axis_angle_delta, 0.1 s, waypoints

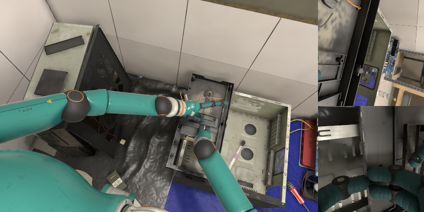R 525 -326 219, 47 2 -88, 88 -1 47, 0, tips 0 -11 130, 12 4 129, -12 5 129. L 622 -342 288, 37 -80 -47, 20 -42 89, 126, tips 0 75 145, 12 -74 146, -12 -74 147. Camera 205 -245 1163, 39 12 -91, 29 -96 0

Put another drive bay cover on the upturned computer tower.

right position: -1.9 -0.3 4.3; rotation: -0.99 -0.12 0.00 0.5; thumb: 0.0 0.4 -0.2; index: 0.0 -0.3 -0.1; middle: 0.0 -0.3 -0.1
left position: 0.0 0.0 0.7; rotation: -0.29 0.81 0.52 0.4; index: 0.0 0.0 0.0; middle: 0.0 -0.1 -0.1
